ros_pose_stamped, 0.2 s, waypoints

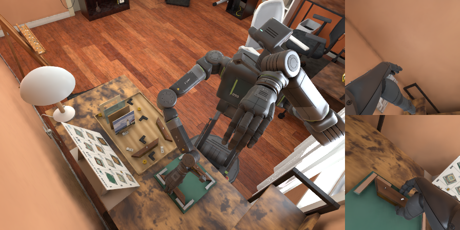R 559 -69 41, -2 2 -100, 96 -26 -2, 36, tips 15 21 124, 23 72 126, 6 72 125, -10 40 65, -21 39 59. L 569 39 710, 59 0 -81, -81 0 -59, 96, tips 15 12 123, 21 -106 124, 4 -106 125, -13 -107 122, -28 -104 102. Base. Camera 893 35 1145, -53 -27 -81, -56 82 8
right_pose: {position: {x: 0.5586, y: -0.0691, z: 0.0411}, orientation: {x: -0.794, y: -0.607, z: 0.000, w: 0.013}}
right_gripper: {position: 0.0357}
right_thumb: {thumb_x: 0.0148, thumb_y: 0.0215, thumb_z: 0.1242}
right_index: {index_x: 0.0235, index_y: 0.0720, index_z: 0.1255}
right_middle: {middle_x: 0.0063, middle_y: 0.0724, middle_z: 0.1252}
right_ring: {ring_x: -0.0097, ring_y: 0.0402, ring_z: 0.0647}
right_little: {little_x: -0.0214, little_y: 0.0393, little_z: 0.0591}
left_pose: {position: {x: 0.5689, y: 0.0393, z: 0.7096}, orientation: {x: -0.673, y: 0.672, z: -0.217, w: 0.219}}
left_gripper: {position: 0.0960}
left_thumb: {thumb_x: 0.0150, thumb_y: 0.0120, thumb_z: 0.1231}
left_index: {index_x: 0.0211, index_y: -0.1057, index_z: 0.1242}
left_middle: {middle_x: 0.0040, middle_y: -0.1062, middle_z: 0.1253}
left_ring: {ring_x: -0.0126, ring_y: -0.1069, ring_z: 0.1215}
left_little: {little_x: -0.0282, little_y: -0.1044, little_z: 0.1022}
base: {forward: 0.0000, left: 0.0000, turn_left: 0.000}

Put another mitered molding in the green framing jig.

right_pose: {position: {x: 0.5560, y: -0.0830, z: 0.0911}, orientation: {x: -0.761, y: -0.648, z: 0.001, w: 0.013}}
right_gripper: {position: 0.0376}
right_thumb: {thumb_x: 0.0148, thumb_y: 0.0205, thumb_z: 0.1242}
right_index: {index_x: 0.0235, index_y: 0.0726, index_z: 0.1255}
right_middle: {middle_x: 0.0063, middle_y: 0.0729, middle_z: 0.1252}
right_ring: {ring_x: -0.0098, ring_y: 0.0402, ring_z: 0.0658}
right_little: {little_x: -0.0206, little_y: 0.0390, little_z: 0.0592}
left_pose: {position: {x: 0.5696, y: 0.0396, z: 0.7093}, orientation: {x: -0.672, y: 0.673, z: -0.215, w: 0.219}}
base: {forward: 0.0009, left: 0.0004, turn_left: 0.000}
